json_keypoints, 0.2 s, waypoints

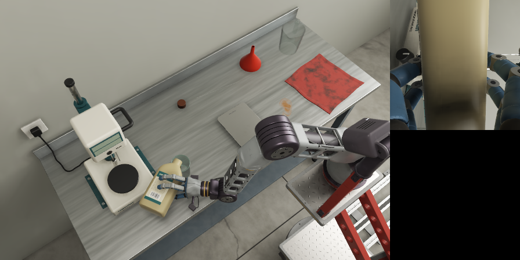R 586 638 137, 64 76 -6, 5 4 100, 56, tips 18 -36 146, 18 36 146, -18 36 146, -18 -36 146. Base. Camera 97 792 1377, 43 -28 -86, -57 -82 -2
{"arm": {"points": [508.2, 547.1, 144.5, 583.5, 637.1, 99.0, 587.7, 639.9, 174.9], "thumb": [18.4, -35.9, 146.3], "index": [18.4, 36.2, 146.2], "middle": [-18.4, 36.0, 146.3], "ring": [-18.4, -36.0, 146.0]}, "base": [0.0, 0.0, 0.000]}

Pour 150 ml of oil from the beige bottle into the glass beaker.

{"arm": {"points": [508.5, 547.2, 148.1, 584.1, 637.8, 110.4, 588.4, 638.9, 171.5], "thumb": [18.4, -7.0, 137.3], "index": [18.4, -3.9, 132.2], "middle": [-18.4, -3.5, 132.7], "ring": [-18.4, 4.9, 132.0]}, "base": [0.0, -0.2, 0.000]}
